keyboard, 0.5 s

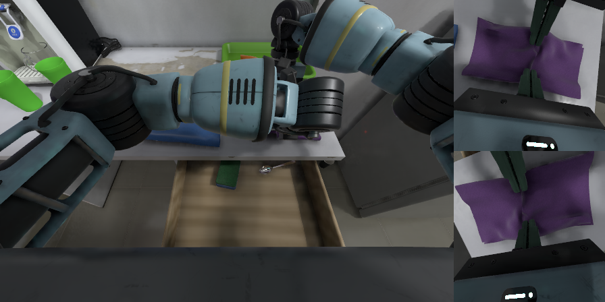R 144 348 385, -1 96 -30, -100 0 5, 2. L 141 346 306, 2 83 56, 100 0 -5, 2. Base. Head 0 57. Camera 500, 0 84 54, 100 0 0

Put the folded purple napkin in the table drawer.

R> r18 e1 z2 L> r19 s1 z2
